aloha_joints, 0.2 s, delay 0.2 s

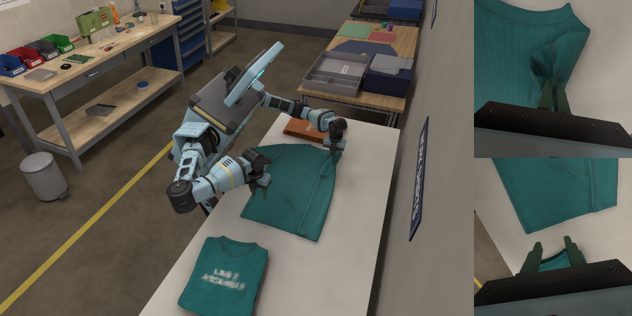R joints 129 73 -89 136 -83 90 -25, 373 -288 990, 10 7 -99, 99 -4 10, 43. L joints 84 36 -51 85 62 -103 -52, 572 263 847, 1 -1 -100, 100 1 1, 6. Torso joints 403. Base. Camera 753 -1192 2013, -36 68 -64, 90 44 -3
[1.468, 0.620, -0.898, 1.485, 1.077, -1.798, -0.914, 0.05, 2.243, 1.274, -1.559, 2.367, -1.445, 1.564, -0.437, 0.39, 0.403, 0.000, 0.000, 0.000]

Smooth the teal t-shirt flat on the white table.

[1.530, 0.672, -0.960, 1.565, 1.165, -1.815, -0.841, 0.06, 2.243, 1.273, -1.559, 2.367, -1.445, 1.564, -0.437, 0.39, 0.403, 0.000, 0.000, 0.000]
